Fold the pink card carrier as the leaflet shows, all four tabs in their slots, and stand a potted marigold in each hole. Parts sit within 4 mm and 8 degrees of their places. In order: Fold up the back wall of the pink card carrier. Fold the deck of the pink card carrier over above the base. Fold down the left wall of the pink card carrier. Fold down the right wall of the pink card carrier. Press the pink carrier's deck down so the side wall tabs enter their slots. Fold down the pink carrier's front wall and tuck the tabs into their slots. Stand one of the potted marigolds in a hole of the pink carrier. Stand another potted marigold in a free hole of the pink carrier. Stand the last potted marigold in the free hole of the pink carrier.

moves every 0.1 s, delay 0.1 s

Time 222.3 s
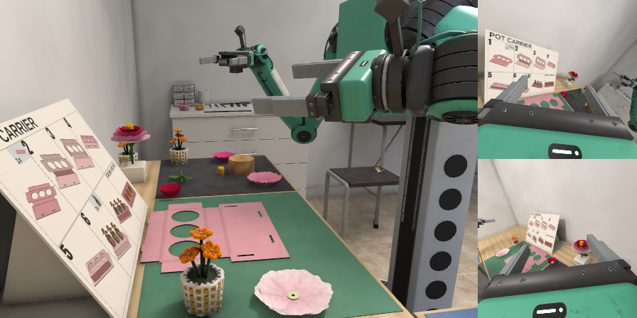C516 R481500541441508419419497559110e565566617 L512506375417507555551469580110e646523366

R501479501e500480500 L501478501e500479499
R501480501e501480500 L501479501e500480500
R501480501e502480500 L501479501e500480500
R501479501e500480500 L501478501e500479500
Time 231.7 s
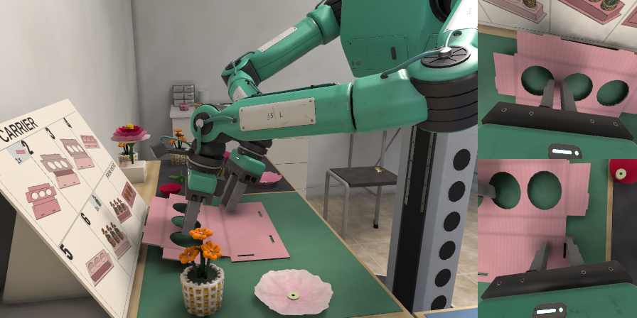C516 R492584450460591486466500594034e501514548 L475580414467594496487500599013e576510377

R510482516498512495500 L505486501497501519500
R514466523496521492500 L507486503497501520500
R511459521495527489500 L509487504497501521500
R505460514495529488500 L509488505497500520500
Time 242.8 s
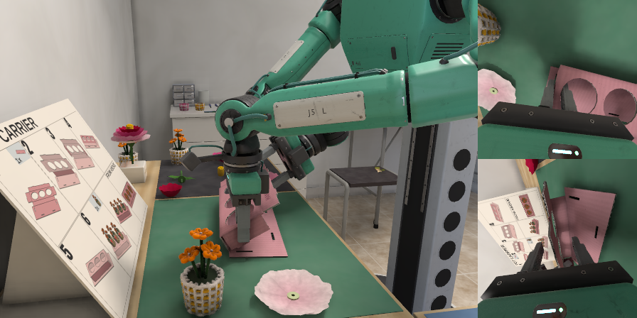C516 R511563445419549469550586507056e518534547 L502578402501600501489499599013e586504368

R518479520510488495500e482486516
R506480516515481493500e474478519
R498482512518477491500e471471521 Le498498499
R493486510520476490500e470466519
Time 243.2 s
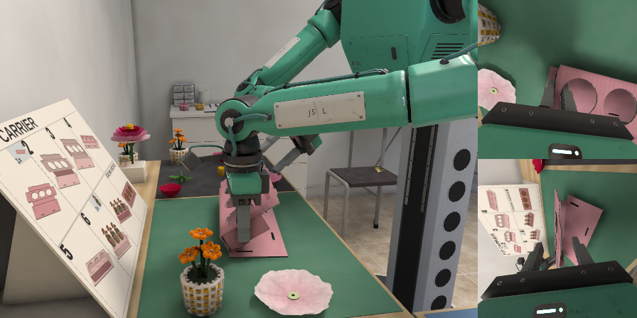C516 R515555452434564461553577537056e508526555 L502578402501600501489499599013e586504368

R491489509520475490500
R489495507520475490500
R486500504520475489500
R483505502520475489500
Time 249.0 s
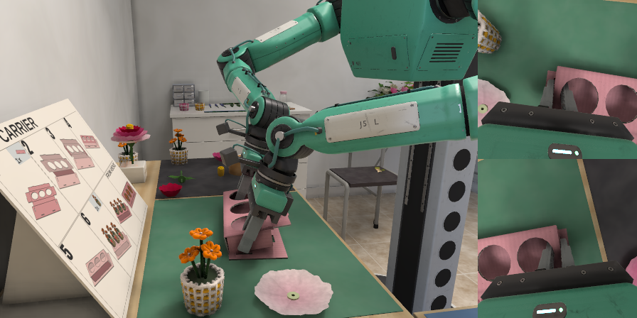C516 R498583455466594499496500600014e498505543 L501583401461592498498501600015e603507362

hold
hold
L505506502501501500515
L505506502501501500506
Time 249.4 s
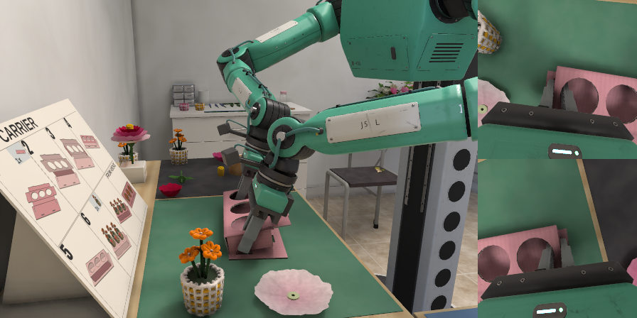C516 R498583455466594499496500600014e498505543 L502583401461592499498500600018e604507362

hold
L501501500499500500500
R502501502500500498500 L501499500499500499500
R501499502501499493500 L501497500499500497500
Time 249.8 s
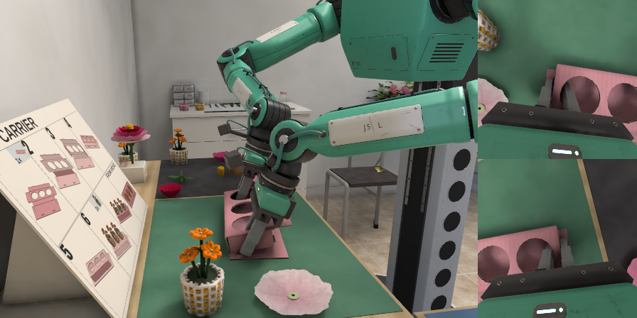C516 R499583455467594499496500600014e498505543 L503584401462592499498500600021e604507362

R500497502501499492500 L501494500499499496500
L501491501500499496500
L501491501500500495500
L500491501500500495500
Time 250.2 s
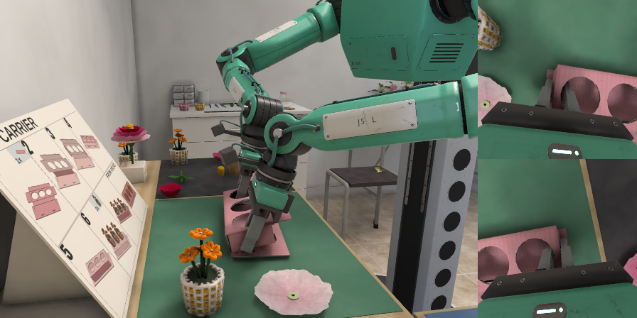C516 R499582455474597500495499600013e497505544 L503581401468595498497501600021e602505362

L500492500500500497500
hold
hold
L501499501
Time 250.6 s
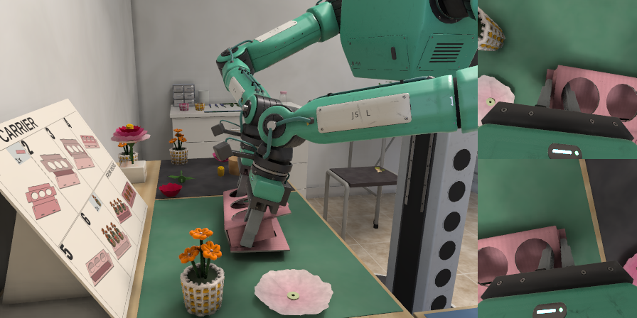C516 R498582455474597500495499600013e497505544 L503580401470596498497501600021e600505362

hold
L501499501500500500490
hold
hold
hold
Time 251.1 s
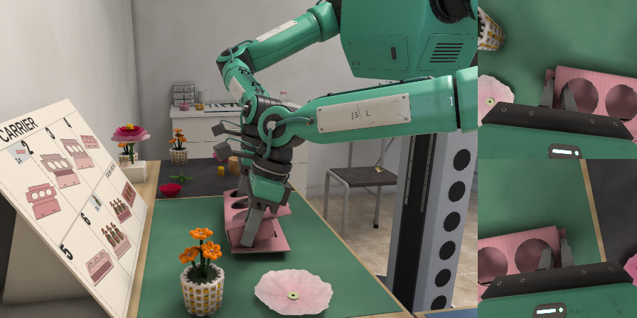C516 R499582455474597500495499600013e497505544 L503580401471596498496501600015e600505362

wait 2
R500500501500500502500 L501502500499501502508
R501501501500500505500 L502506499499501504500
R501501500499499506500 L502508499500500505500
R501501500499499505500 L502507499500500504500
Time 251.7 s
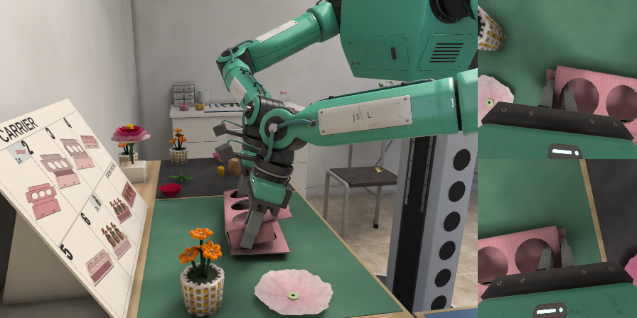C516 R499583455470595500495499600013e498505543 L503582401467594497496502600015e602506362

L501503500499501503500
R501500501500500501500
hold
hold
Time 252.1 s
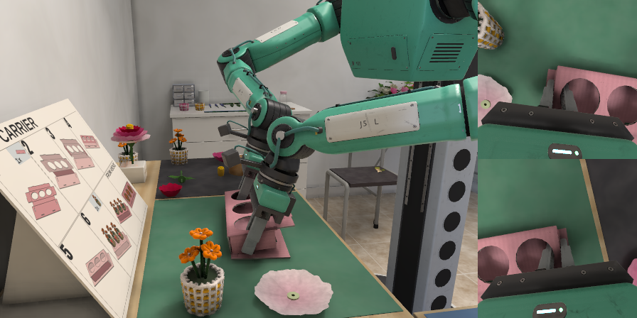C516 R499583455466594500495499600013e498505542 L503583400464593496496503600015e603506362

R501501501499500499500 L501500501501500500500
R501502501499500498500 L500501502501500501500
R500503502500500501500 L499502502501500504500
R499504502500500505500e501499496 L499502502500500507500
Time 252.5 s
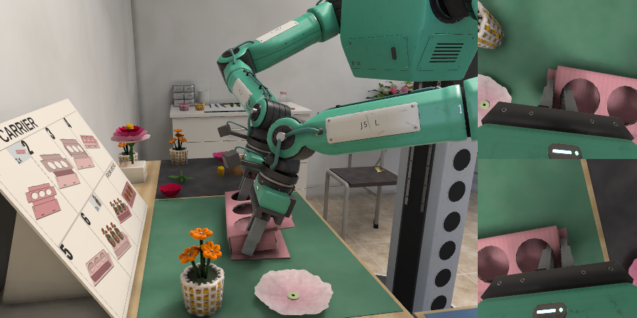C516 R499584454467595499495499600013e498506542 L503584400464593497496502600015e603507362

R499504501499500505500 L500502501500500506500
R498503501499500503500 L499502501500501503500
R497503501500500502500 L499503501500501501500
R497503501500500502500 L498503501500500501500
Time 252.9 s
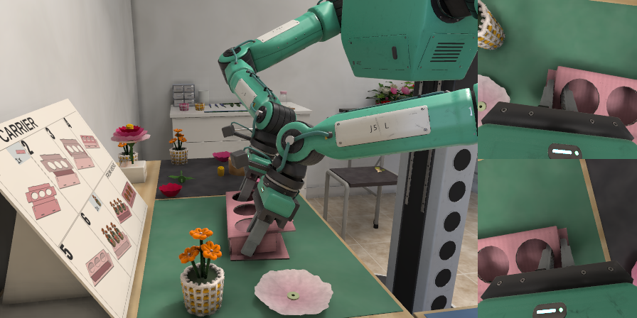C516 R499584454462592498495500600014e498505541 L503584401456590497495501600014e606507362

R499503501500500502500 L500504501500500503500
R500503501500500503500 L501504501500500503500
L501504502500500502500
hold
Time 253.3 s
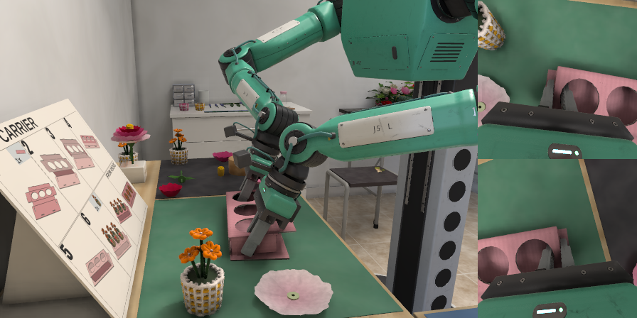C516 R499584454458591498495499600013e499505540 L503584401453588497495501600014e608508362

R500504502
hold
L501504502500501500514
L501504502500501500509
hold
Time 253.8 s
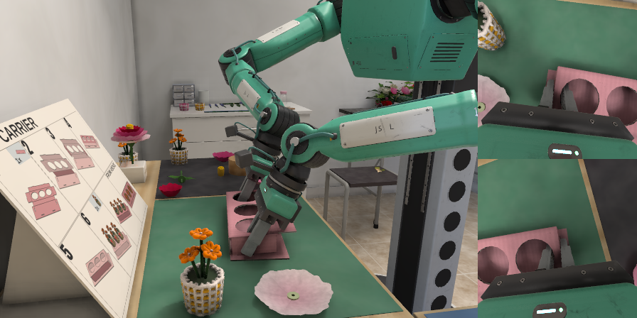C516 R499584454458591498495499600013e499505540 L503584400453588497495501600025e608508362

L501505504
L501504502
L502502502
L503499502501500498500
L504495502
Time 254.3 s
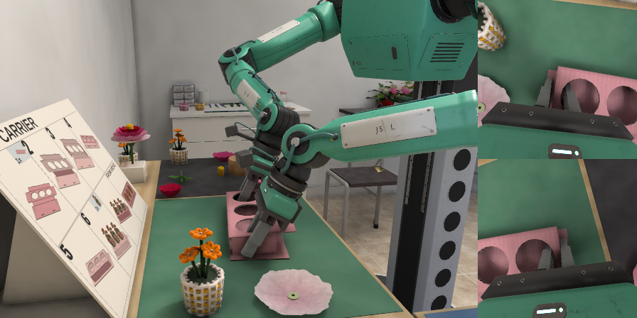C516 R499584454458591498495499600013e499505540 L503584400453588498496500600023e608507362

L504492502
L502492501
hold
hold
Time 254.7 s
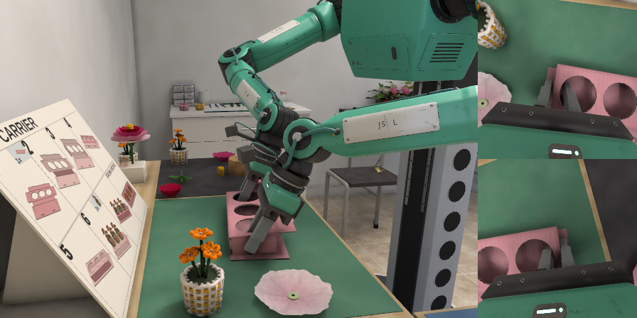C516 R499584454458591498495499600013e499505540 L504582401454589498496500600023e609506361

hold
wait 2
L499500500
hold
L500499501
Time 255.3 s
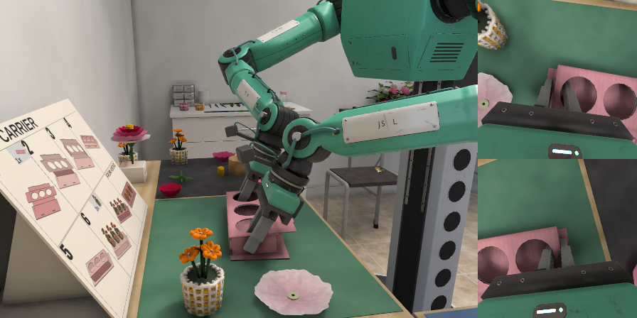C516 R499584454458591498495499600013e499505540 L504582401454589498496500600023e609506361

hold
hold
L500499501500500500477
hold
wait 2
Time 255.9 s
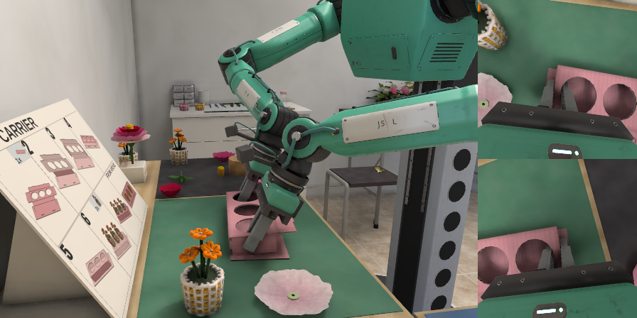C516 R499584454458591498495499600013e499505540 L504582401454589498495500600013e609506361

hold
hold
R500503502500500500537
R500502502
R501501502 L500501501
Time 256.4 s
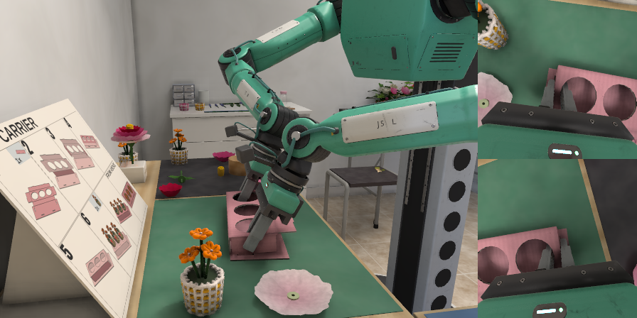C516 R499584454458591498495499600026e499505540 L504582401454589498495500600013e608506361

R502497501 L500503501
R508483500 L501505501
R514469500499502500500 L501506501
R516470499494512500500 L500506501
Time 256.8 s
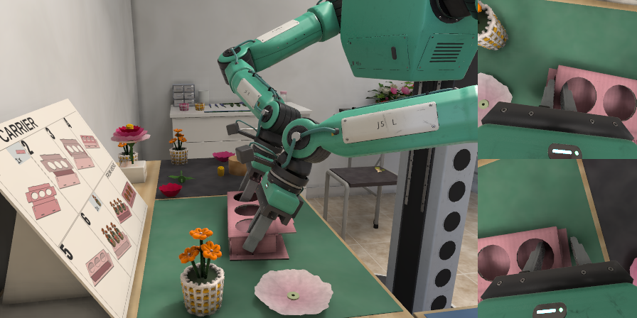C516 R501580455458591498495499600050e497503541 L504582401453588498495500600013e609506361

R514479497489523499500
R511488495487529499500 L500505501
R509492494486531499500
R508494494485532499500
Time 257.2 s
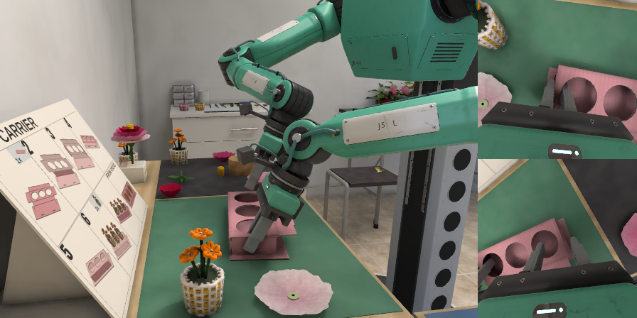C516 R506572453458591498524513596050e499506540 L504582400453588498495500600012e609507361

R508495494485532499500e511517496
R509495494485532499500
R509494494485532499500
R509494495486532499500
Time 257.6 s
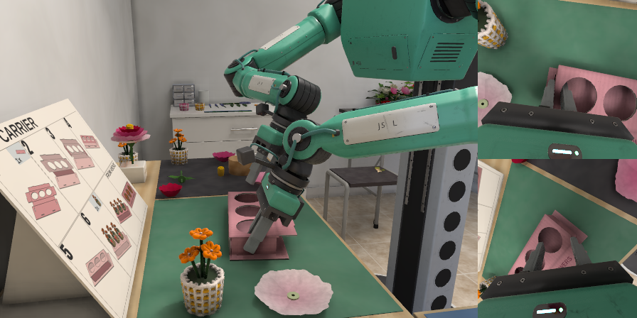C516 R511569450459591498570533564050e506517539 L504582400454589498495500600012e609507361

R508494495486532499500 L499504501
R508495494485532499500
R507495494486530499500
R504497497492518500500
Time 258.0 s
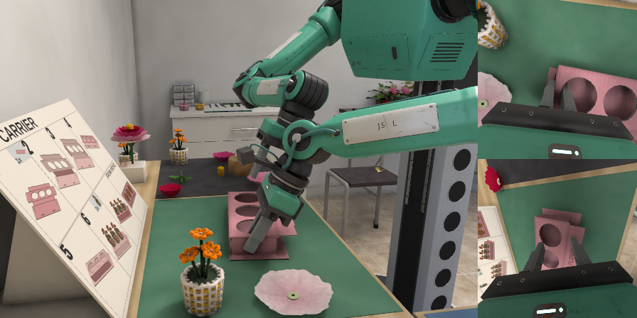C516 R514567447460591498590540516050e513525537 L504582400454589498495500600012e609507361

hold
hold
R500500501500500500500
R501502501
R502513500500501498500
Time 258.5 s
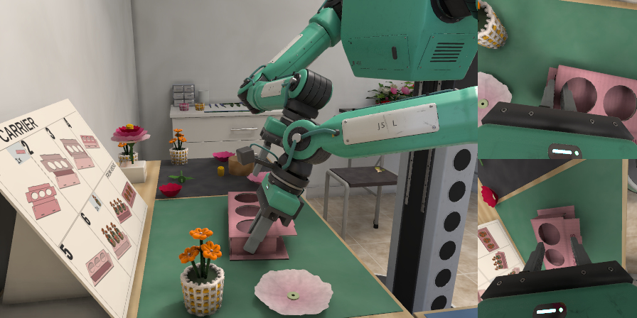C516 R515566446459591498591541505050e514526536 L504582400454589498495500600012e608507361

R502523499500501496500
R501523499500500496500
R500519500500500495500
R498516501500500491500e501503503
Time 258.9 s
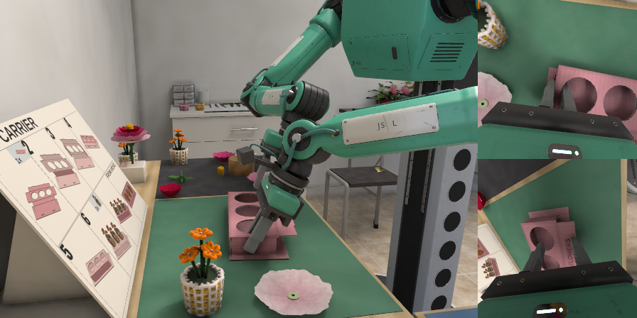C516 R516575446464593499593536504050e517529537 L504582400454589498495500600012e608507361

R497516501500500486500e500502503
R496518501501500483500
R495519501501500483500
R492517501500500485500
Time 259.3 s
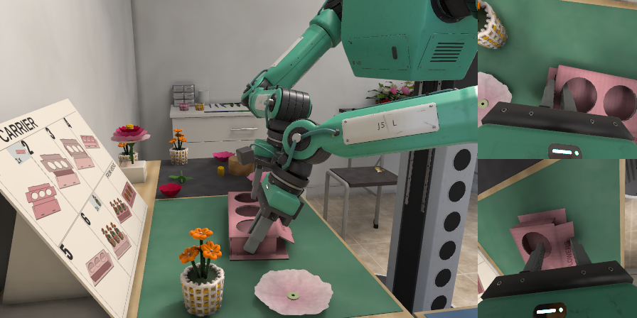C516 R514580446485599500599515504050e517530538 L504582400454589498495500600012e608507361

R490514501500500488500
R492509501500500494500
hold
hold
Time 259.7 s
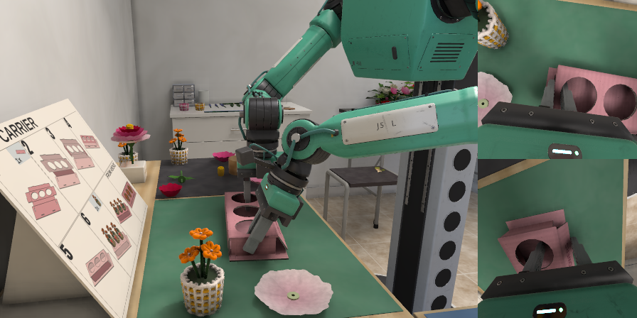C516 R512584445500600500600500504051e517530538 L504582400454589497494500600012e608507361

R502501502500500498460 L500503502
R504501502501500496460 L500501501
R501501501501501497463
R500501501
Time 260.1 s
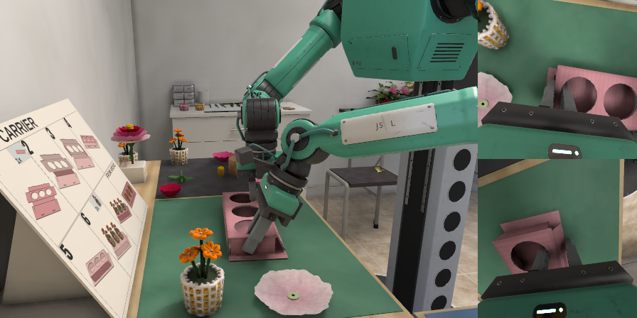C516 R513584446505600501600495504024e517530538 L503582400453588497494500600012e608506361

R499502501
R498503501
hold
R498503501500500503500
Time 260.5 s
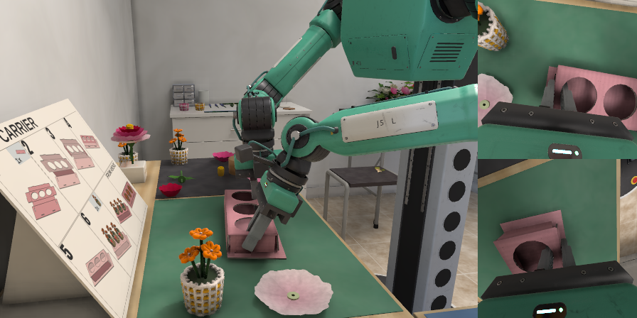C516 R513583446507600501600493504016e517530538 L503581400454589498495500600012e608506361

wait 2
R498502501500500504500
R498502501500500505500
R497502501500500507500
R497502501500500509500
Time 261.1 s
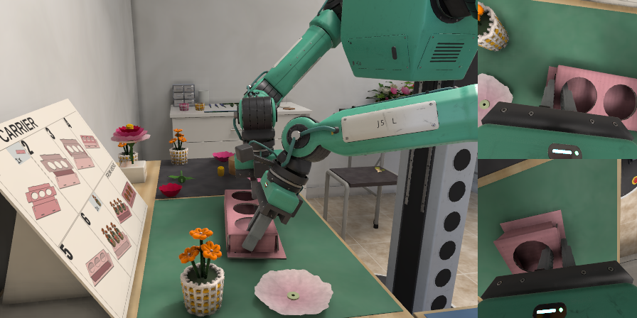C516 R513583446505600500600495504016e517530538 L503581400453588498495500600012e608506361

R496502501500501510500 L501507500
R496503501500500510500
R496503501500500510500
R496503501500500509500
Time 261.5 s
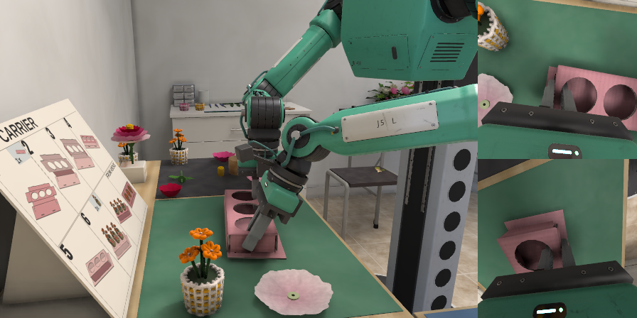C516 R512583446497600500600503504016e517530538 L503581400453588498495500600012e608506361

R497506501500500505500 L502509500
R499508501501501501500 L501510500
R501507501500501498500 L502509501
R501509501500501497500 L502510501
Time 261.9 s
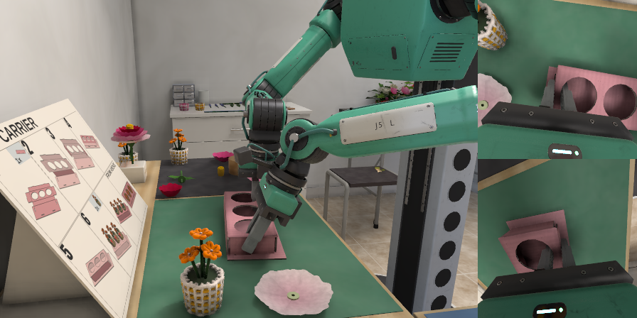C516 R511584446496600500600504504015e517530538 L503582400454589498495500600012e608507361

hold
R501509501
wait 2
R501504501501500500535
R500499501
